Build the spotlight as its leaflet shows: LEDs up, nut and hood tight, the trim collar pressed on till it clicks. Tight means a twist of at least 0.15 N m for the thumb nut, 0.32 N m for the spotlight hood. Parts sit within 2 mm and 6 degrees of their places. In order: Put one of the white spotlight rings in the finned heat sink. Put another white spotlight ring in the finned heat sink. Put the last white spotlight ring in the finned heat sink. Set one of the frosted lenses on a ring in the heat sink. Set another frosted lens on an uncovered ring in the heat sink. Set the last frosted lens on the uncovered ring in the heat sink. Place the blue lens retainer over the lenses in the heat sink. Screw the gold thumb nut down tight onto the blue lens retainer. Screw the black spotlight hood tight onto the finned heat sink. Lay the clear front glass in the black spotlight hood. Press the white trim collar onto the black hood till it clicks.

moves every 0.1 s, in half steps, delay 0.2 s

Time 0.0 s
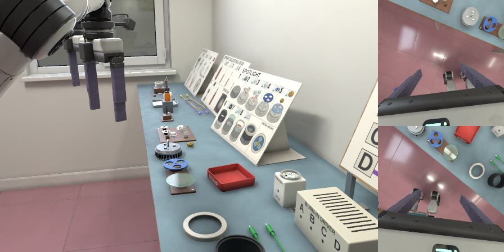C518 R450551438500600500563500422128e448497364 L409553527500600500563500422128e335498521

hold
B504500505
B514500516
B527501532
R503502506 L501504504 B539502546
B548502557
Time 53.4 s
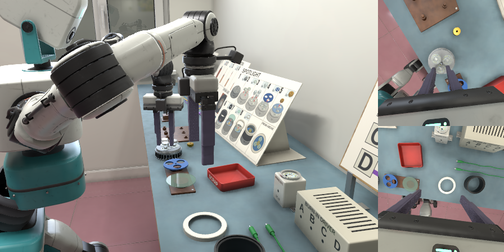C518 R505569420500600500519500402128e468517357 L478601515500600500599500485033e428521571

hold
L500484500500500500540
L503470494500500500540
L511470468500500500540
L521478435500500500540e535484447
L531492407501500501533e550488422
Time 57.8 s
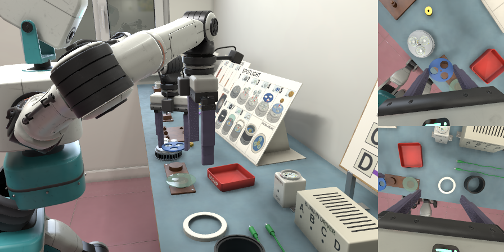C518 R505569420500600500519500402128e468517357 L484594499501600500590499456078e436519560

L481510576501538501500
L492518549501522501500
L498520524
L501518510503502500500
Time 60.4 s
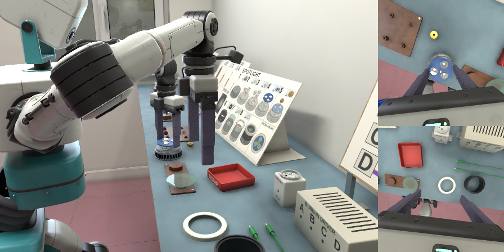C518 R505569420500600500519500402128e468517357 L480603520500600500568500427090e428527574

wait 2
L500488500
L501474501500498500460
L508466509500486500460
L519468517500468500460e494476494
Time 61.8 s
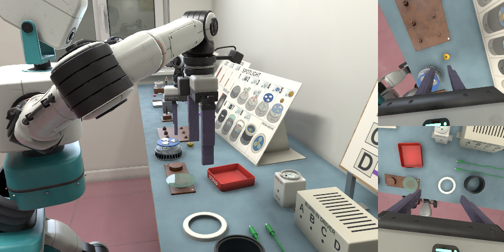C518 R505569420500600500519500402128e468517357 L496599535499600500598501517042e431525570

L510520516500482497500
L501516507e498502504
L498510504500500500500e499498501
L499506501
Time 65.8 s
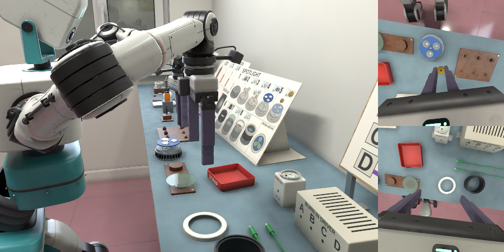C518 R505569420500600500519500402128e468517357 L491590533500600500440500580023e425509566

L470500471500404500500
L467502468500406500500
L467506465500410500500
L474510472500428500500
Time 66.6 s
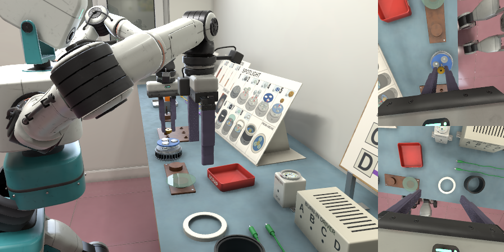C518 R505569420500600500519500402128e468517357 L480593521500600500405500470023e420497558

L500506497
L500504500
hold
hold
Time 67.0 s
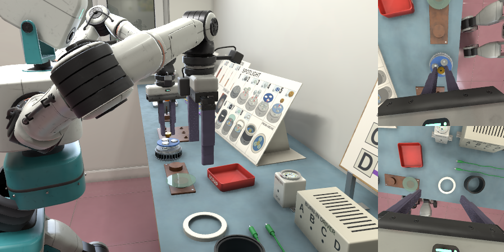C518 R505569420500600500519500402128e468517357 L480594520500600500405500468023e421498558

hold
L500506500
L500514500
L500514500
L500512500
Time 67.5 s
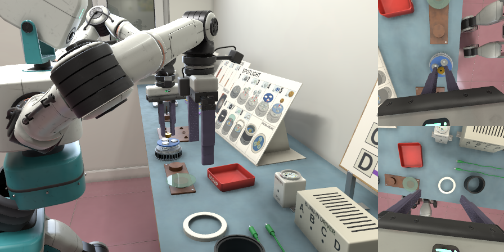C518 R505569420500600500519500402128e468517357 L480595520500600500405500468023e422498558

L500510500
L500506500
hold
hold
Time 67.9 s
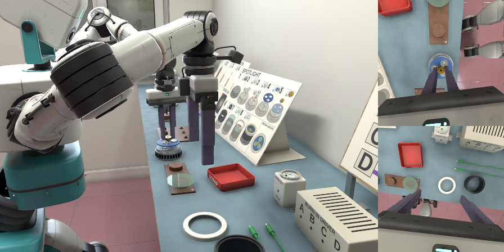C518 R505569420500600500519500402128e468517357 L480597520500600500405500468023e422499558

L500506500500546500500
L500508500500592500500e508524520
L500508500500608500500
L500510500500610500500
L501510501500610500500
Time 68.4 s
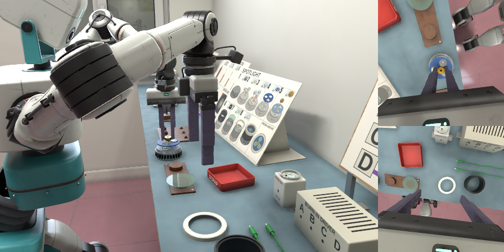C518 R505569420500600500519500402128e468517357 L480598520500600500401500512022e423503561

L501510501500610500500
L501510501500610500500
L501510501500612500500e508528517
L503510500499612501500e507526516
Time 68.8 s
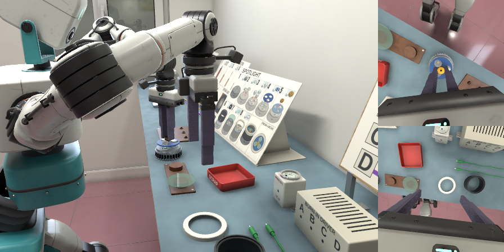C518 R505569420500600500519500402128e468517357 L479598520500600500443500582022e424509567

L503510500499610501500e507528513
L501510499500610500500e507528513
L501510499500610500500e505528514
L501510499500610500500e507528513
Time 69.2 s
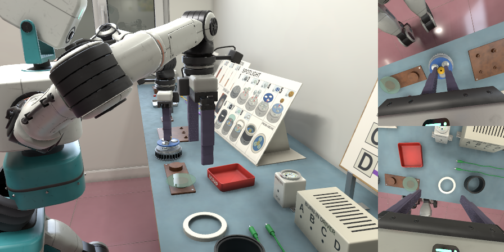C518 R505569420500600500519500402128e468517357 L479598520500600500523500597022e425514570

L501510499499612501500e505526511
L501510499499612501500e505524509
L501510499499610501500e505526509
L500510497499610501500e505526509
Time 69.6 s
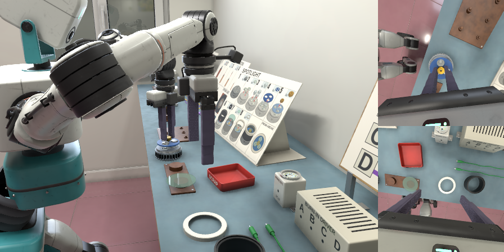C518 R505569420500600500519500402128e468517357 L479598521500600501592500538022e426519572

L500510497500610500500e505526509
L500510497500610500500e506522506
L500510497499612501500e504520504
L500510497499612501500e504520504
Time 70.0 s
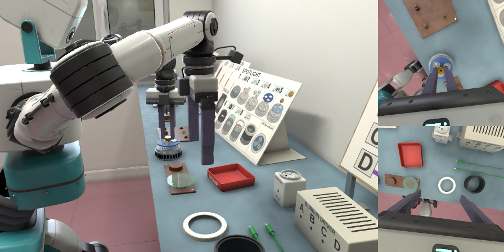C518 R505569420500600500519500402128e468517357 L480598521501600501594500467022e427523573

L499510499499610501500
L499510499499610501500
L499510499501610501500
L499510499501612501500e506514500
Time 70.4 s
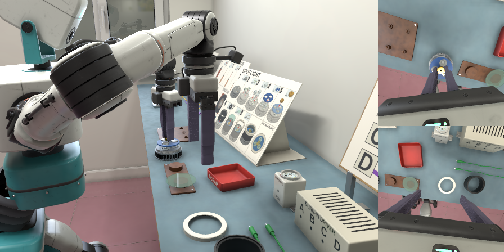C518 R505569420500600500519500402128e468517357 L480598520501600500538500408022e427527575

L499510499500604503500
L499504499499564501500
L499500499500522500512
hold
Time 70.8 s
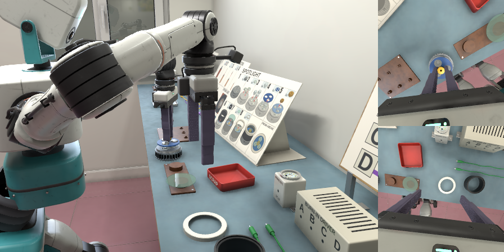C518 R505569420500600500519500402128e468517357 L480598520500600500461500408022e428530575

hold
hold
hold
hold
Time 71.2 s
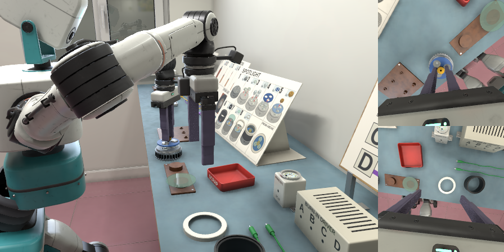C518 R505569420500600500519500402128e468517357 L480598520500600500459500409034e428530575

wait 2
L500498503500454500500
L500498503500406500500
L500500500500392500500e499484496
L500500497499390501500
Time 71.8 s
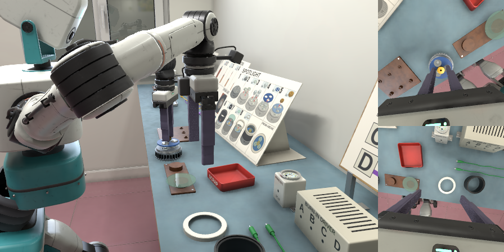C518 R505569420500600500519500402128e468517357 L480598520500600500493500400034e428529575

L500500500500390500500e497480494
L500500500500390500500
L499500499500390500500
L500500500500390500500e496482496
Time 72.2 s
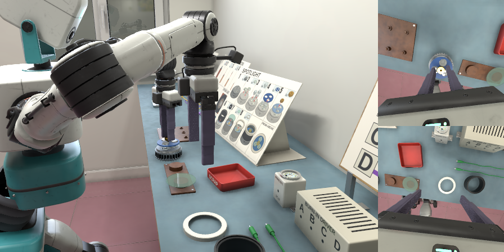C518 R505569420500600500519500402128e468517357 L480598520500600500570500429034e427525574

L500500500500390500500
L500500500499390499500
L500500500500390500500e494480494
L500500500500390500500
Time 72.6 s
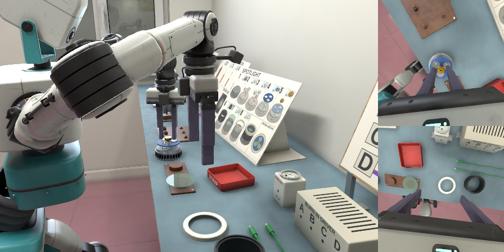C518 R505569420500600500519500402128e468517357 L480598520500600500600500506034e427521573

L500500500500392500500
L500500500500392500500e495476491
L500500500500390500500
L500500500500390500500
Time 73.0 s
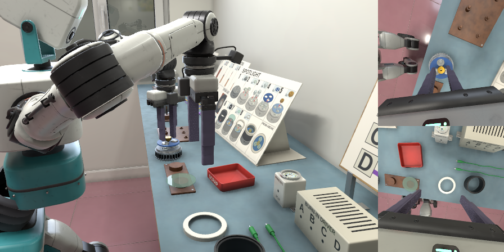C518 R505569421500600500519500402128e468517357 L480598520500600500554500584034e426516571

L500500500500390500500e495474486
L500500500501390499500
L500500500501390499500
L500500500500390500500
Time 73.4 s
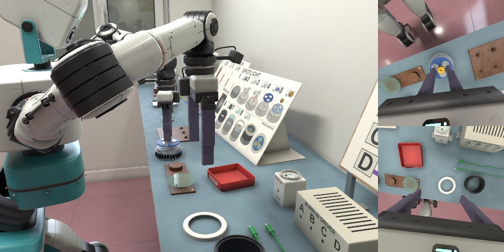C518 R505569420500600500519500402128e468517357 L480598520500600500472500596034e425511568

L500500500500390500500e493470479
L500500500500390500500
L499500499500392500500
L500500500500392500500
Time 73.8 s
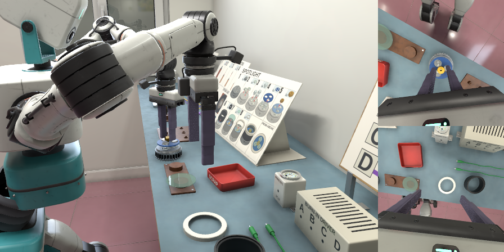C518 R505569420500600500519500402128e468517357 L480598520500600500415500552034e424505563

L500500500500390500500e496484484
L500498500500398500479
L500500500500438500500
L500500500500478500500
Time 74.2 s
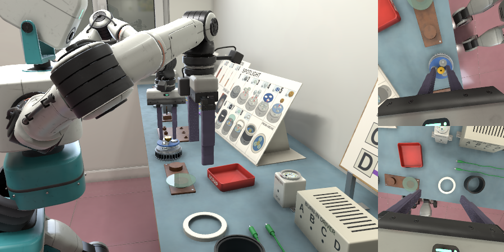C518 R505569420500600500519500402128e468517357 L480598520500600500404500473034e423500559

L500500500
hold
hold
L500502500500548500500
L500506500500596500500
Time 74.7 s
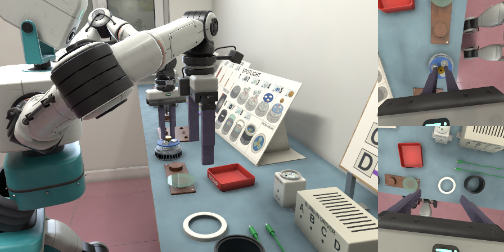C518 R505569420500600500519500402128e468517357 L480598520500600500407500464022e422500558

L500508500500610500500
L500510500500610500500
L500510500500610500500
L500510500500606500500
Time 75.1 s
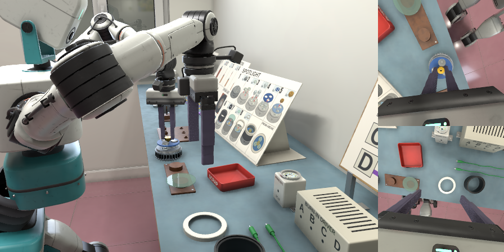C518 R505569420500600500519500402128e468517357 L480598520500600500405500530022e424506564

L500510500500580500500
L500510500499552501500
L500510500500540500500
L500510500500538500500
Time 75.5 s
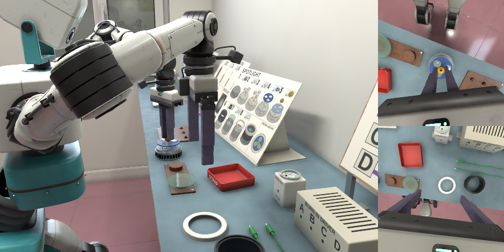C518 R505569420500600500519500402128e468517357 L480598520500600500444500583022e425511568

L500510500499538501500
L500510500500542500500
L500510500500568500500e506514506
L500510500499596501500e507520507
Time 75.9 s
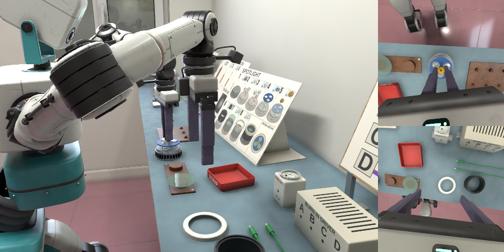C518 R505569420500600500519500402128e468517357 L480598520500600500471500596022e425513569

L500510500499610501500
L500510500500612500500
L501510499500612500500
L501510499501612501500e508522506
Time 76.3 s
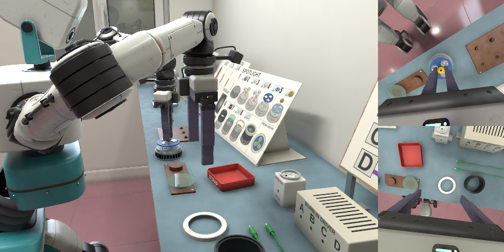C518 R505569420500600500519500402128e468517357 L480598520500600500542500591022e426518571

L501510499500610500500e506520506
L500510500500610500500e504522507
L500510500500612500500e506524506
L500510500500612500500e506522506
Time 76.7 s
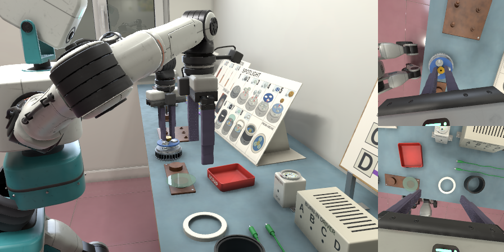C518 R505569420500600500519500402128e468517357 L480598520500600500596500529022e427522573

L500510500500612500500e507522504
L500510500501612501500e506518503
L500512500501612501500
L500512500500612500500
